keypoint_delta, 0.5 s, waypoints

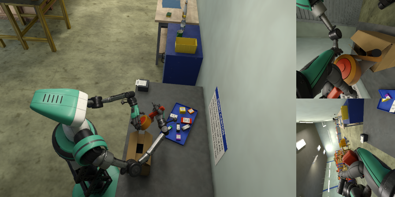R 83 1178 963, -60 -53 59, 30 53 79, 0, tips 18 18 128, 19 34 75, 6 33 74, -8 28 72, -23 27 71. L -9 1295 876, 66 73 -19, 27 1 96, 96, tips 15 27 114, 21 -121 114, 4 -121 115, -12 -122 112, -29 -118 92. Base. Camera 2457, 2 76 65, 100 -3 0

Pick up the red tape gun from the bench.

R499499500503503504500498497t503511500i500501495m500501494r500501496l498498489 L488487504t500500500i500500500m500500500r500500500l500500500 B500500500
